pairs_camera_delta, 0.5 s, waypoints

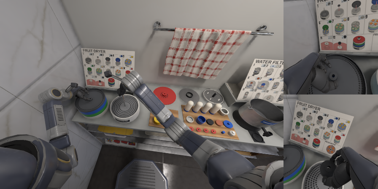R -125 -27 605, -42 56 72, 11 -76 65, 34, tips 16 13 125, 16 80 125, 6 44 64, -10 42 57, -22 41 52. L -389 13 702, 39 46 80, 37 71 -59, 27, tips 15 -17 125, 15 -76 125, 6 -43 74, -10 -40 66, -21 -39 60. Base. Head 5 50. Camera 1501, 0 -64 -77

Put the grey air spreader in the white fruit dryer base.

R: position x=+1 y=+65 z=+77 grip=-15 thumb thumb_x=+0 thumb_y=+8 thumb_z=-1 index index_x=+0 index_y=-7 index_z=-1 middle middle_x=+0 middle_y=+0 middle_z=+0 ring ring_x=+0 ring_y=-1 ring_z=+0 little little_x=+1 little_y=-1 little_z=+1 | L: position x=+0 y=+0 z=+0 grip=+1 thumb thumb_x=+0 thumb_y=+0 thumb_z=+0 index index_x=+0 index_y=+0 index_z=-1 middle middle_x=+0 middle_y=+0 middle_z=+0 ring ring_x=+0 ring_y=+0 ring_z=+0 little little_x=+0 little_y=-1 little_z=+0 | head pan=+0.1 tilt=-0.2
